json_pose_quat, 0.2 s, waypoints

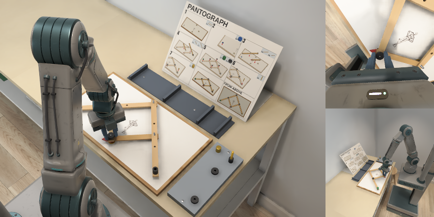R 345 186 854, 0 0 -100, 92 -40 0, 23. Camera -96 -452 1853, 49 44 -76, 65 -76 -2
{"arm": {"position": [0.345, 0.186, 0.854], "rotation": [0.000, 0.837, 0.547, 0.003], "gripper": 0.023}}

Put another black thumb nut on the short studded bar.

{"arm": {"position": [0.345, 0.186, 0.853], "rotation": [0.000, 0.995, 0.097, 0.000], "gripper": 0.012}}
